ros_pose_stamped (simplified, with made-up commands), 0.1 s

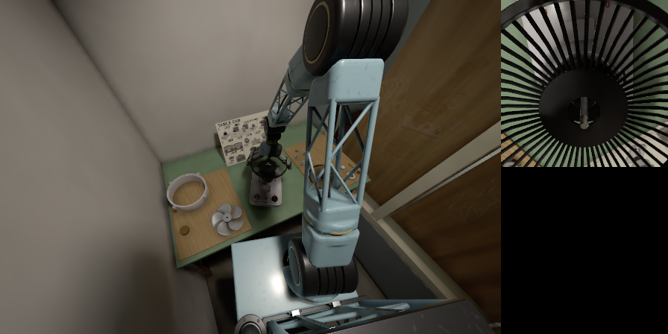R 595 -8 964, 1 0 -100, 41 91 1, 152, tips 0 -118 157, 30 114 163, 0 117 161, -30 113 163. Base. Camera 15 191 1701, 61 -10 -78, -16 -99 0
pose: {position: {x: 0.5946, y: -0.0083, z: 0.9644}, orientation: {x: 0.209, y: 0.978, z: 0.003, w: 0.003}}
gripper: {position: 0.1523}
thumb: {thumb_x: 0.0000, thumb_y: -0.1180, thumb_z: 0.1568}
index: {index_x: 0.0303, index_y: 0.1139, index_z: 0.1633}
middle: {middle_x: 0.0000, middle_y: 0.1169, middle_z: 0.1609}
ring: {ring_x: -0.0303, ring_y: 0.1134, ring_z: 0.1630}
base: {forward: 0.0000, left: 0.0000, turn_left: 0.000}

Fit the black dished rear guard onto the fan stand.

pose: {position: {x: 0.5944, y: -0.0091, z: 0.9573}, orientation: {x: 0.209, y: 0.978, z: 0.007, w: -0.001}}
thumb: {thumb_x: 0.0000, thumb_y: -0.1036, thumb_z: 0.1662}
index: {index_x: 0.0303, index_y: 0.1093, index_z: 0.1663}
middle: {middle_x: 0.0000, middle_y: 0.1044, middle_z: 0.1691}
ring: {ring_x: -0.0303, ring_y: 0.1075, ring_z: 0.1673}
base: {forward: 0.0002, left: 0.0000, turn_left: 0.000}
